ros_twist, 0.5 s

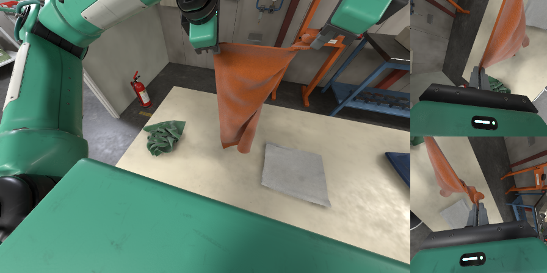R 516 -111 1372, 59 4 -81, 78 -28 56, 4. L 515 113 1332, 64 -11 -76, -77 -20 -61, 3. Base. Head 17 54. Camera 125 22 1490, 55 17 -82, 30 -95 0

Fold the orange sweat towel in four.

right_twist: {linear: {x: -0.044, y: 0.000, z: 0.007}, angular: {x: -0.36, y: -0.13, z: 0.36}}
right_gripper: {position: 0.000}
left_twist: {linear: {x: -0.037, y: 0.025, z: 0.071}, angular: {x: 0.38, y: -0.02, z: -0.17}}
left_gripper: {position: 0.003}
cmd_vel: {linear: {x: 0.000, y: 0.000}, angular: {z: 0.000}}
head: {pan: 0.00, tilt: 0.00}
